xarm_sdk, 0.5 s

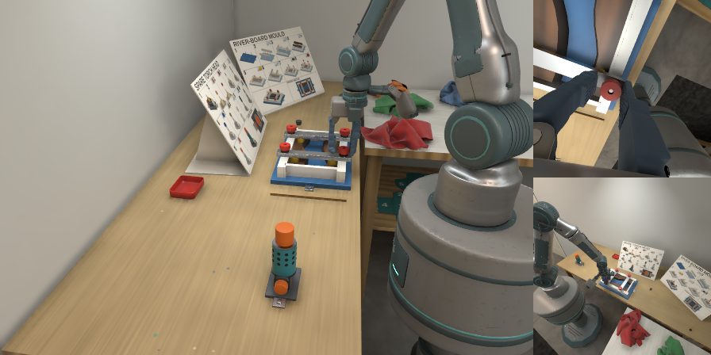R 271 -306 79, 0 1 -100, -100 -3 0, 39. Base. Camera 355 831 598, 12 -87 -48, -99 -13 0
arm.set_servo_cartesian([270.8, -305.6, 78.9, -179.9, 0.5, -88.0])
arm.set_gripper_position(367)
base.move(0.0, 0.0, 0.0)

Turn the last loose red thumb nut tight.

arm.set_servo_cartesian([274.5, -310.8, 79.4, -180.1, 0.0, -64.3])
arm.set_gripper_position(0)
base.move(0.0, 0.1, 0.0)
